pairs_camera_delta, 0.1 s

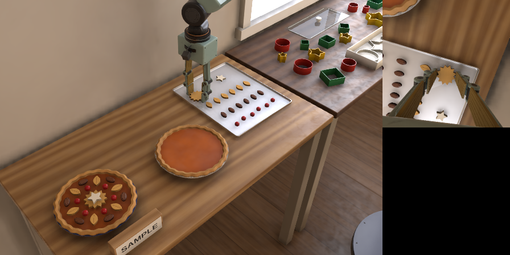R 24 -136 1594, 1 74 67, -76 -43 48, 61. Camera 998, -1 -74 -67

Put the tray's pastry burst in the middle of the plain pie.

position x=+0 y=+0 z=+0 rotation rx=-0.1 ry=+0.0 rz=+0.0 grip=-2
